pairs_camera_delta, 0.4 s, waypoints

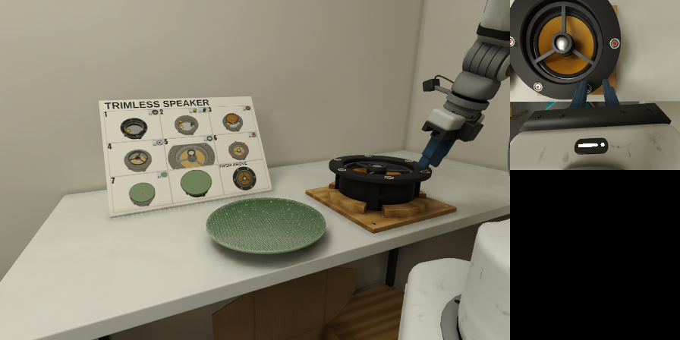R 393 -19 617, -14 81 57, 90 -14 42, 29. Camera 276, -2 -96 -27

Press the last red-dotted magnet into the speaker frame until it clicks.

position x=+1 y=+8 z=+3 grip=-1
